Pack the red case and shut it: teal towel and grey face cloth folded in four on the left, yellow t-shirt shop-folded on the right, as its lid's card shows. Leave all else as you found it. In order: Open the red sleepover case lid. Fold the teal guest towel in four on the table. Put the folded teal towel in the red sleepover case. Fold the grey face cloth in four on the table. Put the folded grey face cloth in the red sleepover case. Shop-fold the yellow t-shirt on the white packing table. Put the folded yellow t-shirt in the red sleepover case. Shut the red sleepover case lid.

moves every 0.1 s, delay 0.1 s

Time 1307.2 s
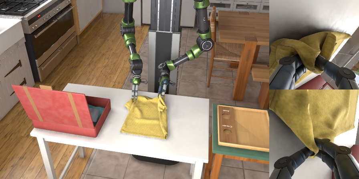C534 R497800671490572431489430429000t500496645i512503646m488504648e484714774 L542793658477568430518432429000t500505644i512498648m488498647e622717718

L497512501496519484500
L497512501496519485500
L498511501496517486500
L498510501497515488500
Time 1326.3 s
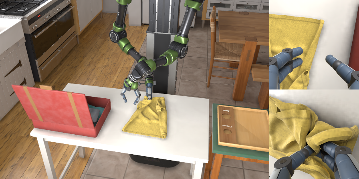C534 R522799662500588453500547588000t500496645i512503646m488504648e466716754 L490766613496598483403500524044t500531646i512470647m488470646e569712682

R512500520 B516495500
R512500521 B516495499
R512499521 B516496499
R512499521500499501500 B516496499
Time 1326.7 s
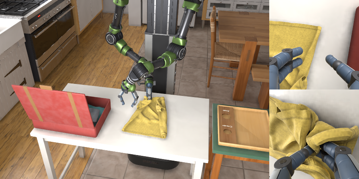C534 R522800662500588453500547588000t500496645i512503646m488504648e460716745 L486767607496598483403500524044t500531646i512470647m488470646e566712676

R513499520 B516496500
R512500519 B515496500
R511500518 B514496500
R510500517 B513496499
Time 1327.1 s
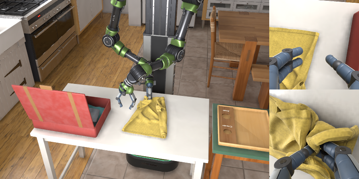C534 R522799662500588453499547588000t500496645i512503646m488504648e455716735 L483767601496598483403500524044t500531646i512470647m488470646e562712670

R509500516 B511496499
R508500514 B509497500
R507500511 B507498500
R506500509 B506499500
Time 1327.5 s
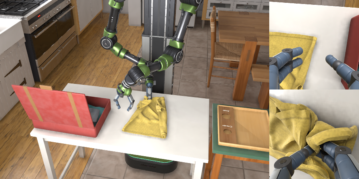C534 R522800663500588453499547588000t500496645i512503646m488504648e451716727 L480767597496598483403500524044t500531646i512470647m488470646e560712665

R504500506 B504499500
R503499504
hold
R501499502
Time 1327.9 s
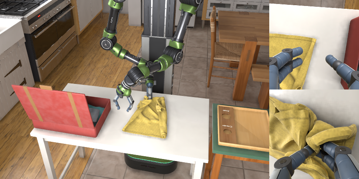C534 R523800663500588453499547588000t500496645i512503646m488504648e451716725 L480767596496598483403500524044t500531646i512470647m488470646e559712664

hold
hold
hold
hold
hold
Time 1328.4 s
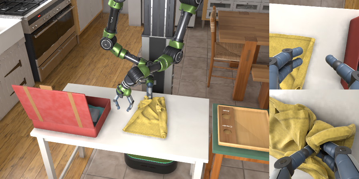C534 R523799663500588453499547588000t500496645i512503646m488504648e451716725 L480767596496598483403500524044t500531646i512470647m488470646e559712664

hold
R501499501 L501501501
Re497504501 L501504501e500505500
Re495509502 L501509501e500510500
Re492514502 L501515501e500516500
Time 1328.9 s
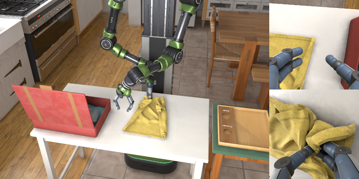C534 R523799663500588453499547588000t500496645i512503646m488504648e451716725 L480767596496598483403500524044t500531646i512470647m488470646e559712664

Re491518503 L501519501e500521500
R500499501e490520503 L501522501e500523500
Re490521503 L501524501e500525500
Re491521503 L500523501e500524499
